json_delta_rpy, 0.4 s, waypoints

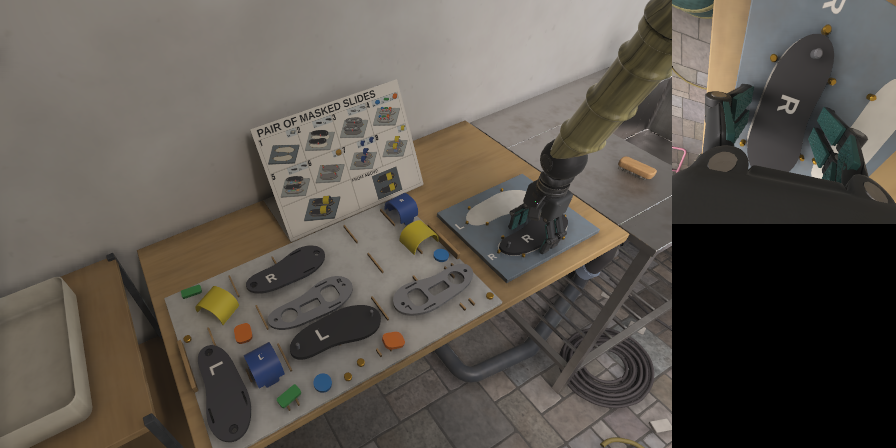R 310 -715 36, 2 -2 -100, 83 -56 3, 83. Base. Camera 392 133 853, 33 -62 -71, -91 -41 -7

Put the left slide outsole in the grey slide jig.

{"arm": {"position": {"x": 14.1, "y": 17.3, "z": 30.0}, "rotation": {"roll": 0.3, "pitch": -0.1, "yaw": 0.0}}, "base": {"forward": -0.4, "left": 0.0, "turn_left": 0.0}}
